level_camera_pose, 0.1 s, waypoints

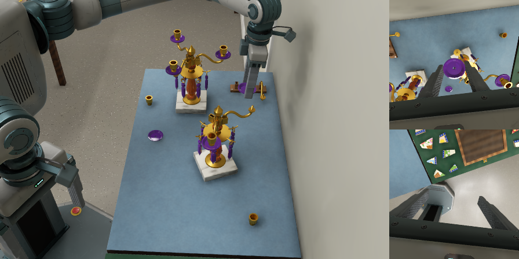R -257 641 383, 0 100 0, -50 0 -87, 128. L 163 769 944, -7 100 -2, -1 -2 -100, 55. Base. Camera 1821, 0 71 71, 100 0 0
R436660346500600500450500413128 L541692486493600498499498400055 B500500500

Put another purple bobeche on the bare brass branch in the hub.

L547700482494600497499497400047
